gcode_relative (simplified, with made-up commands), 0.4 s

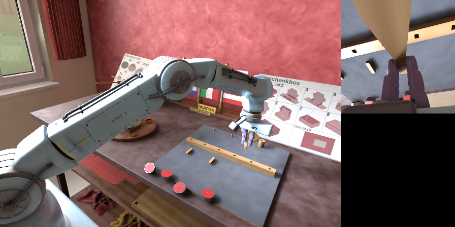R 682 -274 105, -2 0 -100, -1 -100 1, 11. Base. Camera -8 -452 500, 73 55 -41, 61 -79 3

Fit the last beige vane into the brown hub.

G91 G1 X-10.0 Y89.0 Z33.7 A0.1 B-0.2 C-7.7 S0.0
